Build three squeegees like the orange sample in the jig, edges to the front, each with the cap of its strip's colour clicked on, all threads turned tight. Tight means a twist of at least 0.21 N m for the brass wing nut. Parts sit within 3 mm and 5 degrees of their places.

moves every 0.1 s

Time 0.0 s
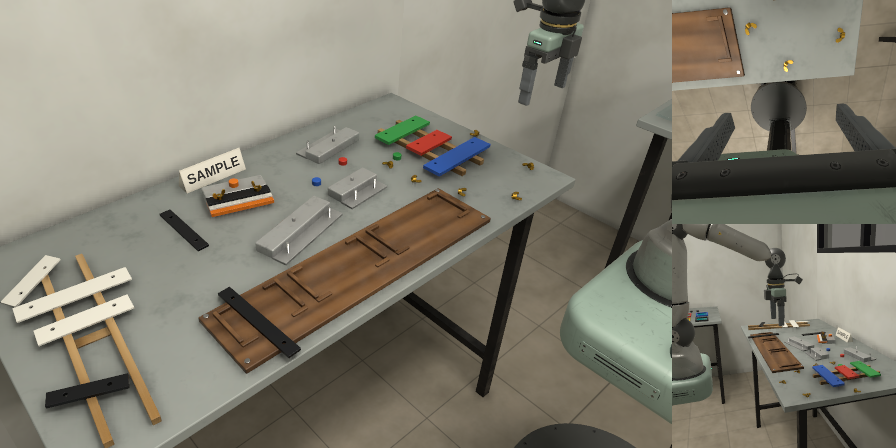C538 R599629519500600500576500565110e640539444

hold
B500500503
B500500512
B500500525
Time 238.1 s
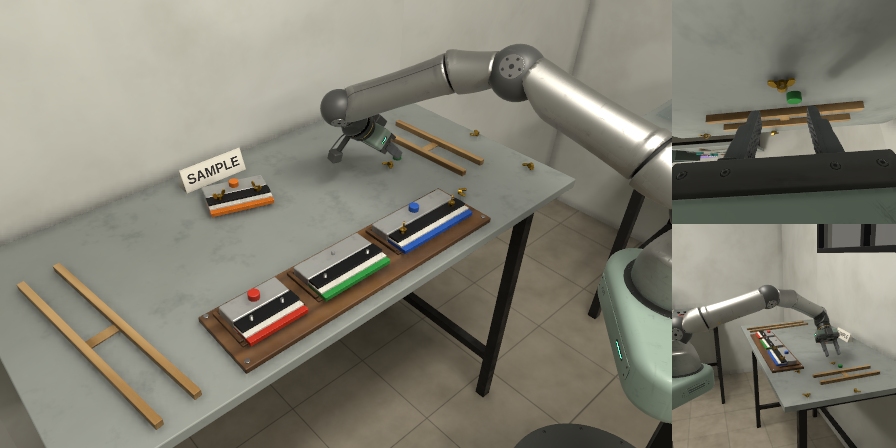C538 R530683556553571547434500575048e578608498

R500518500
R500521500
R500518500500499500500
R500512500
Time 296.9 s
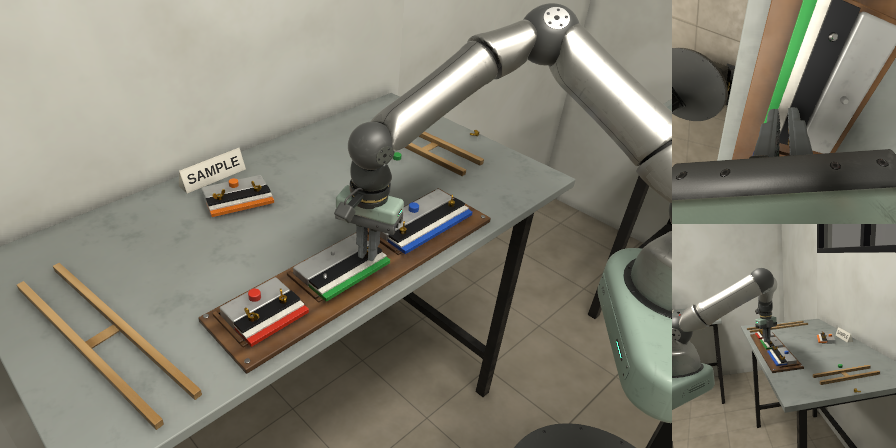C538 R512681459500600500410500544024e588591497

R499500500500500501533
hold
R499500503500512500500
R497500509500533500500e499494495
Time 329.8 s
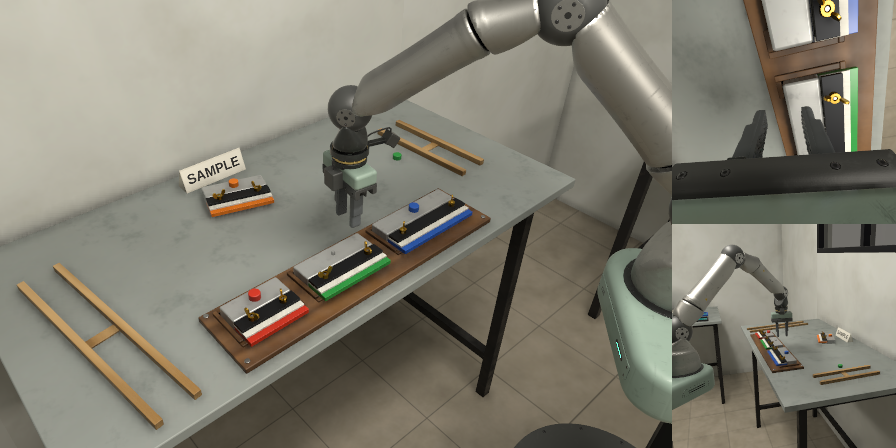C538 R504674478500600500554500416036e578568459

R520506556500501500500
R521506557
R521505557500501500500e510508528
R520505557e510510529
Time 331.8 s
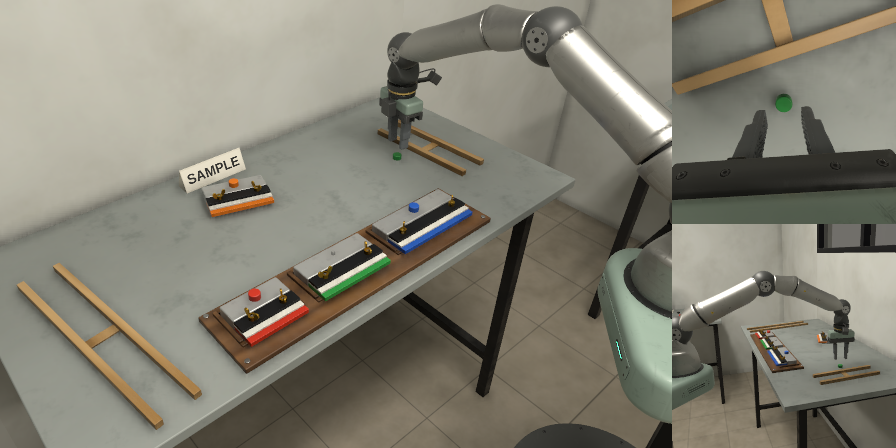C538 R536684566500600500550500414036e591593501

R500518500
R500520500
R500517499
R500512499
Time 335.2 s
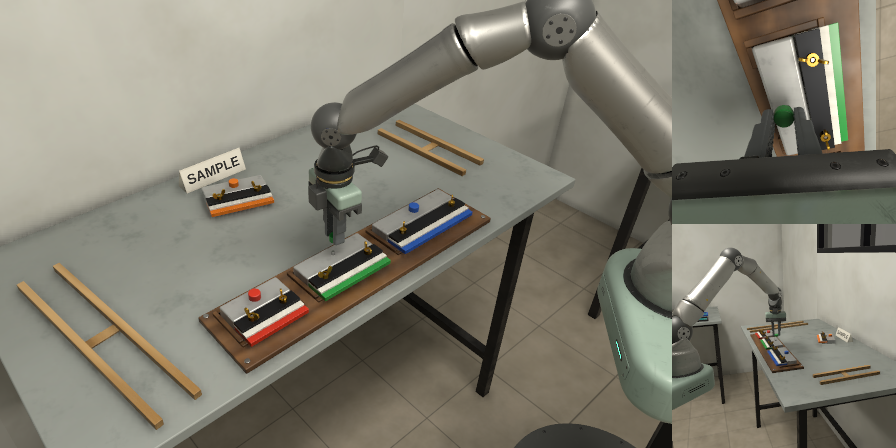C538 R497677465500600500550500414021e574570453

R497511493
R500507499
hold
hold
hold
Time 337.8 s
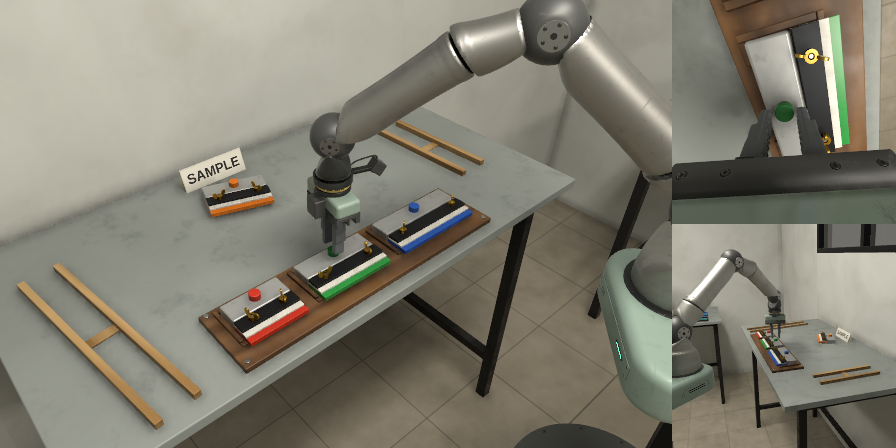C538 R496680464500600500550500414011e572572452

hold
hold
hold
R500503500
R500506500
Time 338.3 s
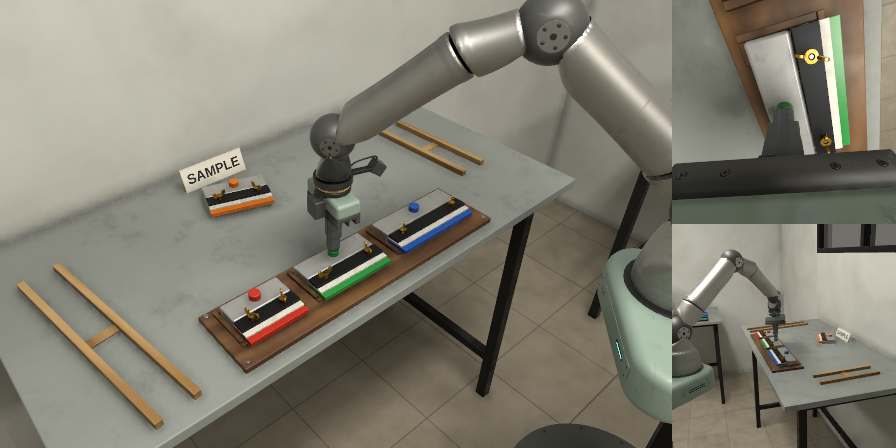C538 R496680464500600500550500414000e572572452

R500505500
hold
hold
R500505500
R500507500
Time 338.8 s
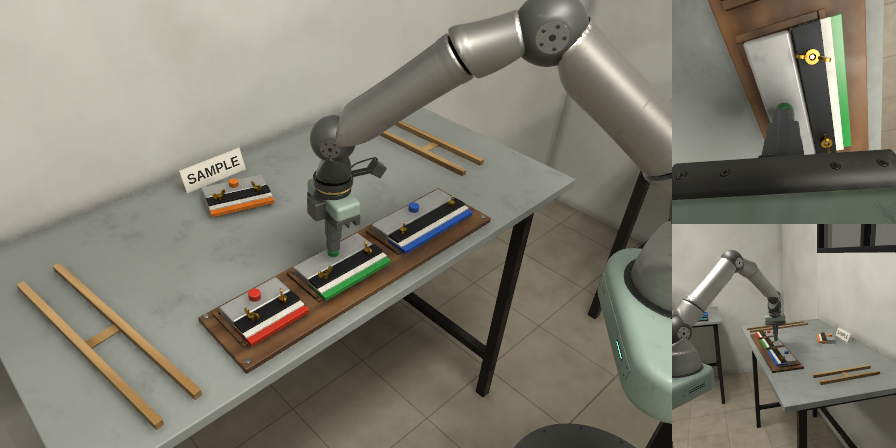C538 R496681464500600500550500414000e571573452

R500510500
R500513500
R500515500
R500517500
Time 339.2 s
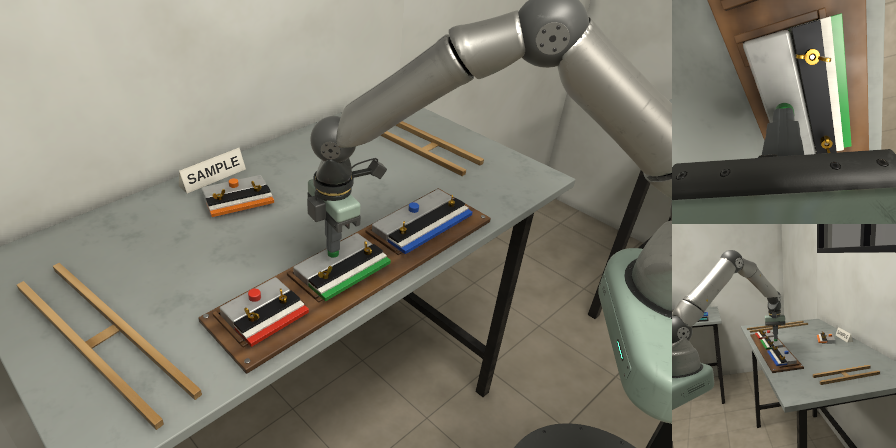C538 R496682464499600500550500414000e571573452

hold
hold
R500512500
R500506500
R500501500
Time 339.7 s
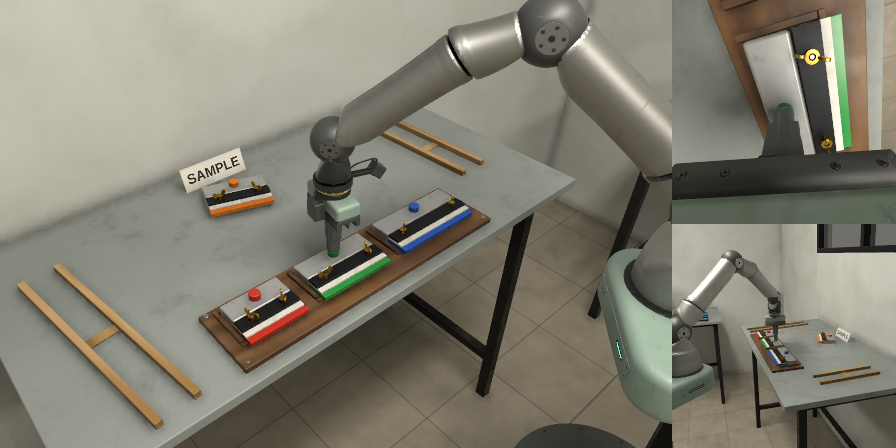C538 R496681464500600500550500414000e571573452

R500496500
R500490500
R501484499500498500540
R503477497500490500540e511488502
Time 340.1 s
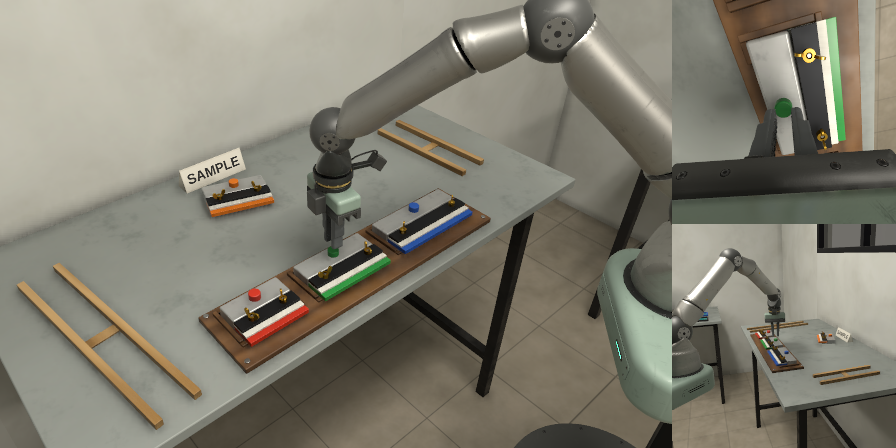C538 R497676464500600500553500415031e573571452

R505470494500482500540e516485503
R507467492500474500540e518484502
R509468490500467500540e519484501
R510468489500465500530e519484501
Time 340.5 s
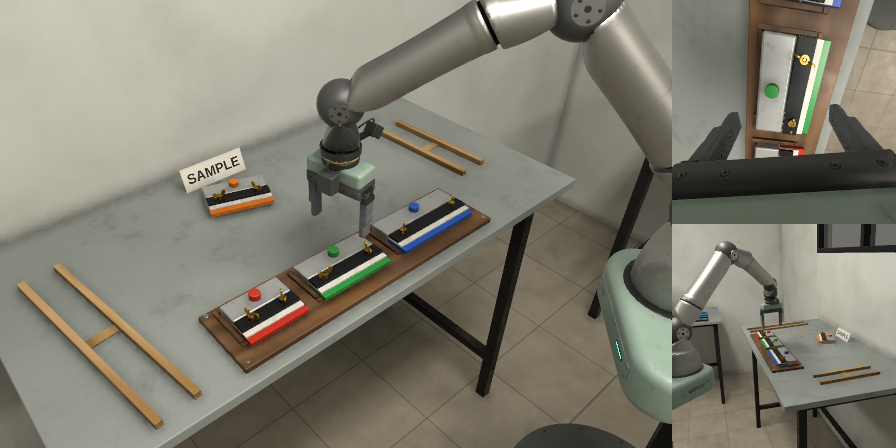C538 R500662460500600500584500445108e580564453

R510468489500465500500e518485501
R509468488500465500500e518487501
R510469489501465500500
R510469489500466499500
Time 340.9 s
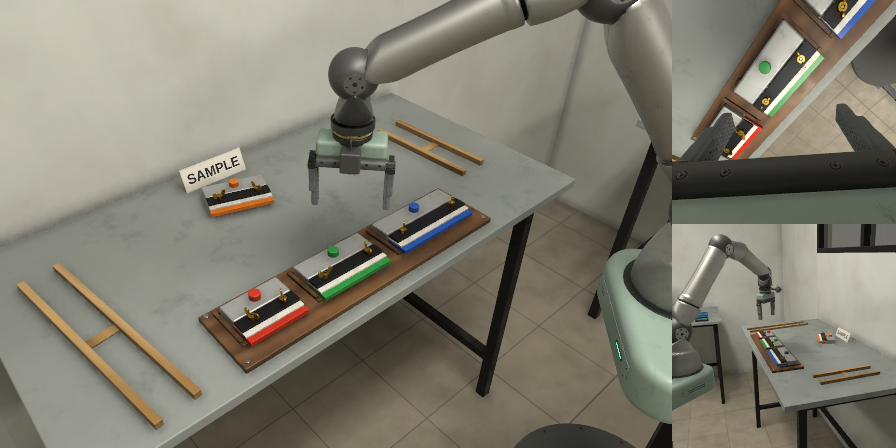C538 R504649456499600500599501490110e589558453

R508470489500468499500
R507475492500473500500
R506481493500478500500
R504488495500485499500
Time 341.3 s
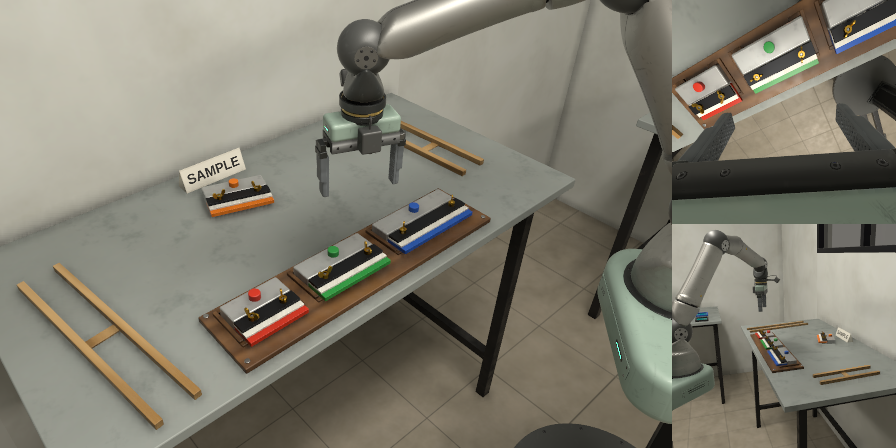C538 R507637451500600500594500535110e595554452

R502493497500492500500
R501496498500497500500
hold
R499501500
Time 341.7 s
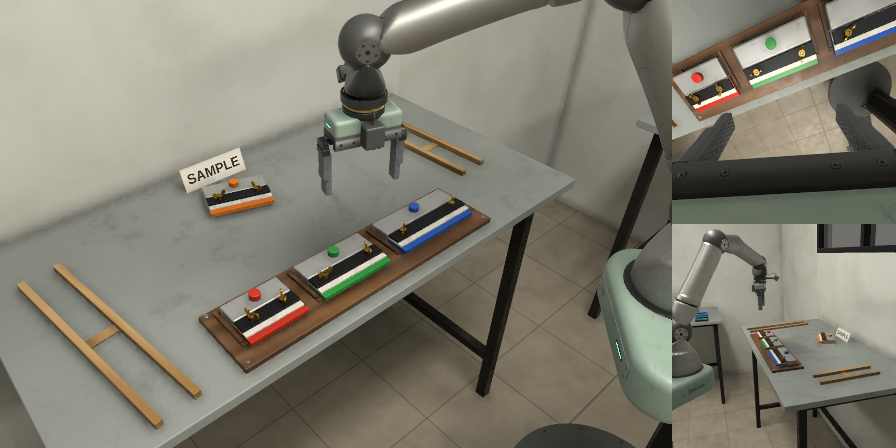C538 R508636451500600500592500539110e596553451

hold
hold
hold
hold
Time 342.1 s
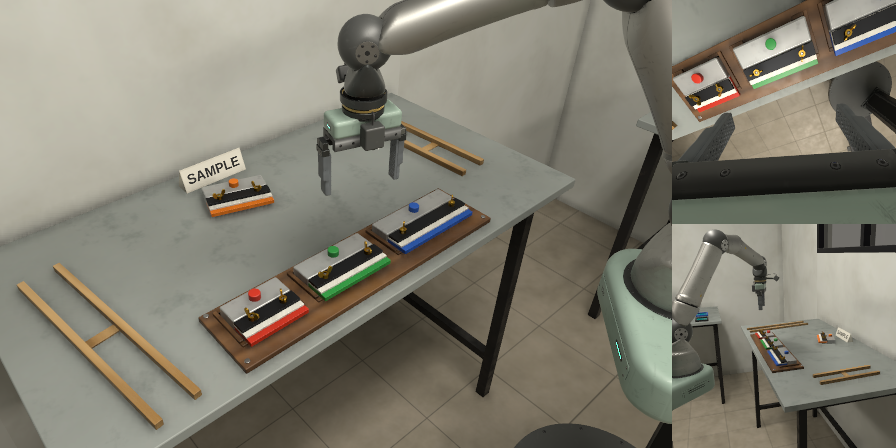C538 R508636451500600500592500539110e595553451

hold
hold
hold
hold
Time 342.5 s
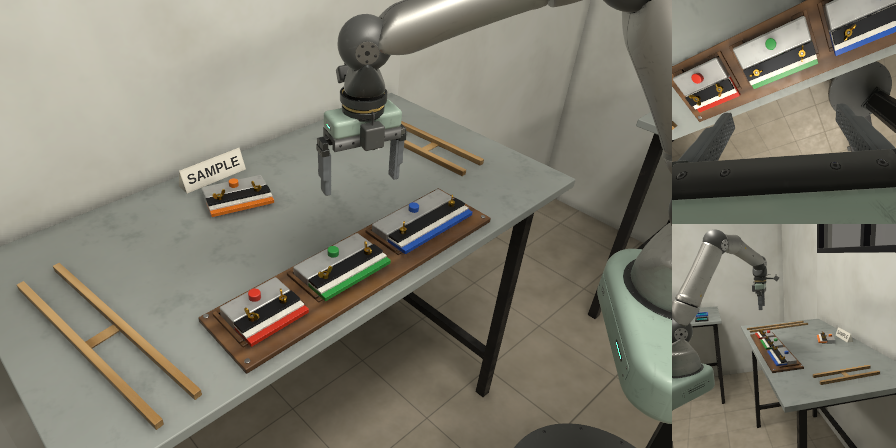C538 R508636451500600500592500539110e595553451

done
